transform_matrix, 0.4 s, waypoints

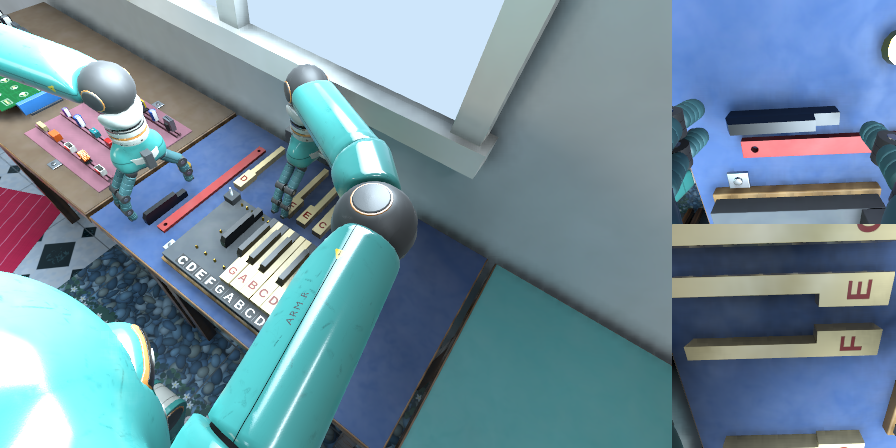R 587 44 29, -1 0 -100, -100 -3 1, 126, tips 0 -89 136, 12 88 137, -12 88 138. L 380 247 46, -1 1 -100, 99 -11 -1, 114, tips 0 66 146, 12 -65 146, -12 -65 146. Base. Camera 188 -275 619, 50 29 -82, 59 -81 7
right matrix: 0.028 -1.000 -0.011 0.587 -1.000 -0.028 -0.001 0.044 0.001 0.011 -1.000 0.029; gripper: 0.126; thumb: 0.000 -0.089 0.136; index: 0.012 0.088 0.137; middle: -0.012 0.088 0.138
left matrix: 0.108 0.994 -0.007 0.380 0.994 -0.107 0.014 0.247 0.013 -0.009 -1.000 0.046; gripper: 0.114; thumb: 0.000 0.066 0.146; index: 0.012 -0.065 0.146; middle: -0.012 -0.065 0.146
base: 0.000 0.000 0.000

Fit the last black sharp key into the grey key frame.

right matrix: 0.028 -1.000 -0.011 0.587 -1.000 -0.028 -0.001 0.044 0.001 0.011 -1.000 0.013; thumb: 0.000 -0.086 0.139; index: 0.012 0.084 0.140; middle: -0.012 0.082 0.141
left matrix: 0.107 0.994 -0.007 0.380 0.994 -0.107 0.014 0.247 0.013 -0.009 -1.000 0.047; thumb: 0.000 0.065 0.146; index: 0.012 -0.065 0.147; middle: -0.012 -0.066 0.146
